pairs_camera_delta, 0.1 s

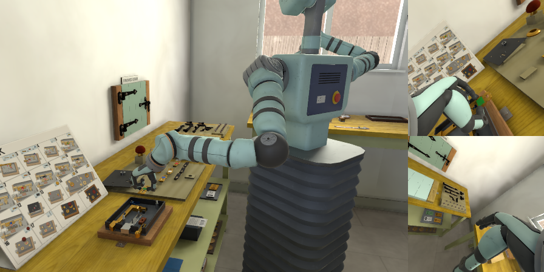R 496 -362 1586, -2 96 26, -60 -22 77, 81, tips 13 -10 103, 18 89 104, 3 90 105. L -194 178 919, 0 92 39, 98 7 -16, 9, tips 14 -24 91, 15 -53 91, 5 -38 54. Base. Camera 478, 2 -96 -27

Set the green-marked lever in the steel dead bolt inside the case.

R: position x=+0 y=+0 z=+0 | L: position x=-3 y=+14 z=-49 rotation rx=-0.5 ry=+1.0 rz=+0.2 grip=-4 thumb thumb_x=+0 thumb_y=-2 thumb_z=-1 index index_x=+1 index_y=+3 index_z=-1 middle middle_x=+0 middle_y=+0 middle_z=+0 | base forward=+0 left=+0 turn_left=+0.0
